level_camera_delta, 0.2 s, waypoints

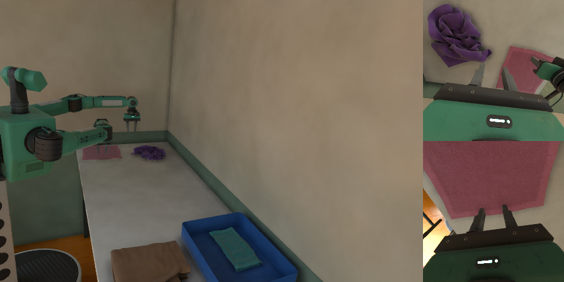R -685 844 1999, 0 100 0, 93 0 38, 40. L -503 689 2086, 0 100 -1, -90 0 -44, 40. Base. Camera 889, 3 32 95, 99 -11 0

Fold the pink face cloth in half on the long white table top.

R503517498500500500500 L500500500500499500500 B500501500
